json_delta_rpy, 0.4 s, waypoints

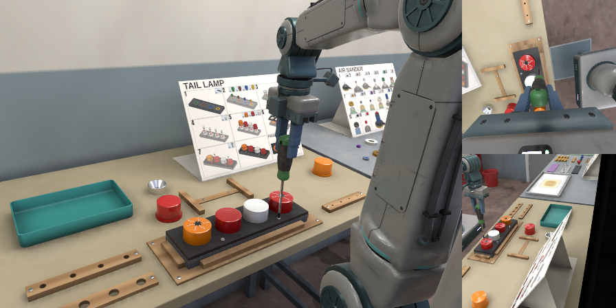R 374 -119 1072, 0 -1 -100, -99 12 0, 31. Base. Camera -117 388 1351, 74 -55 -40, -57 -82 6

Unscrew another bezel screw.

{"arm": {"position": {"x": -1.6, "y": 1.1, "z": -3.8}, "rotation": {"roll": 0.5, "pitch": 0.4, "yaw": 35.2}, "grip": 0.00}, "base": {"forward": 0.1, "left": 0.0, "turn_left": 0.0}}
